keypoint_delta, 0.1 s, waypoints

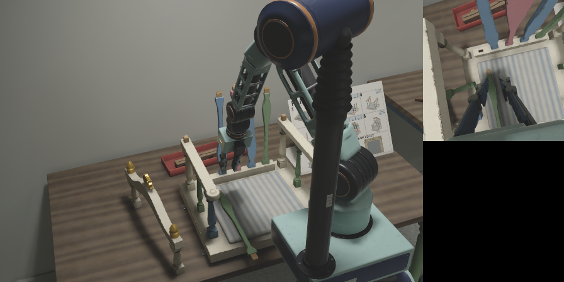R 11 1007 1336, -14 95 29, 93 2 36, 29. Base. Camera 1169, -3 56 83, 100 5 0

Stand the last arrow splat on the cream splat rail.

R495520489518511448519512446 B500500500
